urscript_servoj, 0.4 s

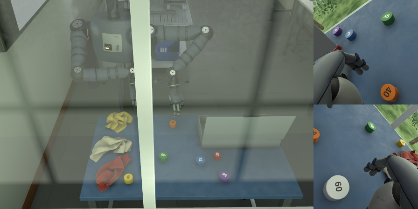R joints 64 -13 -100 98 -152 86 -95, 328 223 114, -1 0 -100, 86 50 -1, 88, tips 15 -5 124, 23 98 126, 6 98 126, -10 40 66, -22 39 59. L joints 60 102 -101 137 17 -53 96, 328 427 117, 0 0 -100, -89 -46 0, 70, tips 15 -4 124, 23 -89 125, 6 -89 125, -10 -40 66, -21 -39 59. Torso joints 762. Base. Camera 1774 673 1272, -78 -19 -60, -22 97 -2
servoj([1.1122, -0.2194, -1.7496, 1.7189, -2.6569, 1.5009, -1.6652]) # right
rq_move(21) # right
set_thumb([0.015, -0.005, 0.124]) # right
set_index([0.023, 0.098, 0.126]) # right
set_middle([0.006, 0.098, 0.126]) # right
set_ring([-0.010, 0.040, 0.066]) # right
set_little([-0.022, 0.039, 0.059]) # right
servoj([1.0403, 1.7829, -1.7704, 2.3826, 0.2941, -0.9223, 1.6703]) # left
rq_move(69) # left
set_thumb([0.015, -0.004, 0.124]) # left
set_index([0.023, -0.089, 0.125]) # left
set_middle([0.006, -0.089, 0.125]) # left
set_ring([-0.010, -0.040, 0.066]) # left
set_little([-0.021, -0.039, 0.059]) # left
set_torso([0.762])
set_base([0.000, 0.000, 0.0000])

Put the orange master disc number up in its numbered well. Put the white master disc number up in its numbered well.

servoj([0.9773, -0.2542, -1.7503, 1.6285, -2.7699, 1.4483, -1.7736]) # right
set_thumb([0.015, -0.005, 0.125]) # right
set_index([0.024, 0.098, 0.126]) # right
set_ring([-0.010, 0.040, 0.065]) # right
set_little([-0.021, 0.039, 0.059]) # right
servoj([1.0158, 1.6739, -1.8508, 2.3368, 0.1728, -1.0021, 1.8465]) # left
set_middle([0.007, -0.089, 0.125]) # left
set_ring([-0.010, -0.040, 0.065]) # left
